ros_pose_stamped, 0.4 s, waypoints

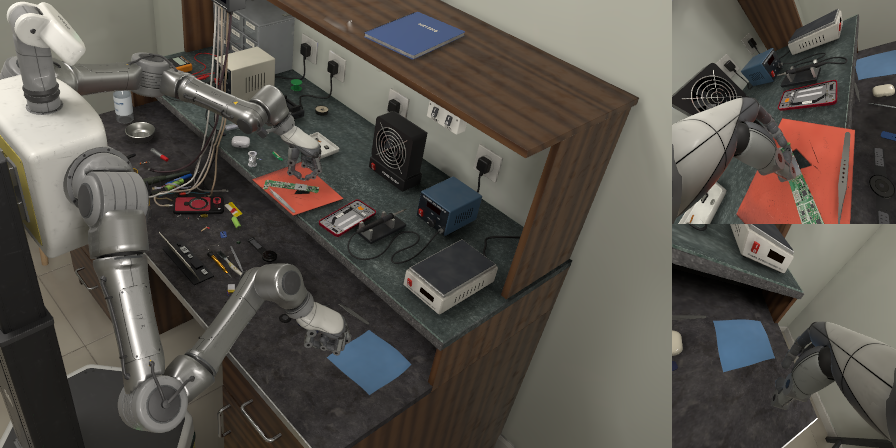R 388 -520 134, 0 0 -100, 69 -72 0, 8, tips 17 33 122, 19 68 124, 7 47 80, -11 44 71. L 686 -66 215, -4 -7 -100, -64 76 -3, 2, tips 17 -37 122, 19 -63 124, 7 -48 72, -11 -44 64. Base. Camera -344 -1241 1341, 55 55 -63, 75 -65 9
right_pose: {position: {x: 0.3882, y: -0.5198, z: 0.1341}, orientation: {x: 0.927, y: 0.374, z: 0.001, w: 0.000}}
right_gripper: {position: 0.0080}
right_thumb: {thumb_x: 0.0168, thumb_y: 0.0333, thumb_z: 0.1224}
right_index: {index_x: 0.0186, index_y: 0.0680, index_z: 0.1239}
right_middle: {middle_x: 0.0072, middle_y: 0.0470, middle_z: 0.0801}
right_ring: {ring_x: -0.0107, ring_y: 0.0438, ring_z: 0.0714}
left_pose: {position: {x: 0.6857, y: -0.0665, z: 0.2148}, orientation: {x: 0.342, y: -0.939, z: 0.025, w: 0.029}}
left_gripper: {position: 0.0018}
left_thumb: {thumb_x: 0.0175, thumb_y: -0.0374, thumb_z: 0.1223}
left_index: {index_x: 0.0186, index_y: -0.0630, index_z: 0.1241}
left_middle: {middle_x: 0.0072, middle_y: -0.0478, middle_z: 0.0716}
left_ring: {ring_x: -0.0108, ring_y: -0.0445, ring_z: 0.0643}
base: {forward: 0.0000, left: 0.0000, turn_left: 0.000}

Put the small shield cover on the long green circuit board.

right_pose: {position: {x: 0.3883, y: -0.5199, z: 0.1340}, orientation: {x: 0.926, y: 0.378, z: 0.002, w: 0.000}}
right_gripper: {position: 0.0082}
right_thumb: {thumb_x: 0.0165, thumb_y: 0.0327, thumb_z: 0.1224}
right_index: {index_x: 0.0186, index_y: 0.0678, index_z: 0.1239}
right_middle: {middle_x: 0.0071, middle_y: 0.0470, middle_z: 0.0803}
right_ring: {ring_x: -0.0107, ring_y: 0.0438, ring_z: 0.0715}
left_pose: {position: {x: 0.7152, y: -0.0648, z: 0.1795}, orientation: {x: 0.394, y: -0.917, z: 0.040, w: 0.040}}
left_gripper: {position: 0.0000}
left_thumb: {thumb_x: 0.0175, thumb_y: -0.0414, thumb_z: 0.1203}
left_index: {index_x: 0.0192, index_y: -0.0598, index_z: 0.1224}
left_ring: {ring_x: -0.0108, ring_y: -0.0445, ring_z: 0.0642}
base: {forward: 0.0000, left: 0.0001, turn_left: 0.000}
